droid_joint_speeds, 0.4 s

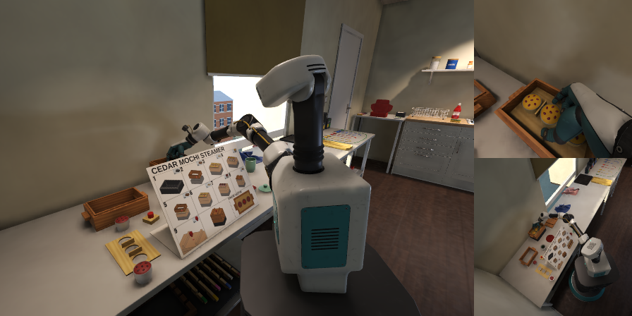R joints -37 113 53 5 43 149, 555 -597 989, 22 49 -85, 90 -43 -1, 37, tips 14 11 124, 15 82 125, 6 44 67, -10 42 59, -22 41 54. Torso joints 248. Base. Camera 181 454 1399, 3 -94 -34, -100 -4 1

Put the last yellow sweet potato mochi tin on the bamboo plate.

[0.11, 0.02, -0.07, -0.15, 0.10, 0.15, 0.59, 0.002, 0.000, 0.000, 0.000, 0.003, 0.000, 0.000, 0.001, 0.012, 0.000, -0.002, 0.010, 0.000, -0.001, 0.010, 0.000, 0.000, 0.000, 0.000]
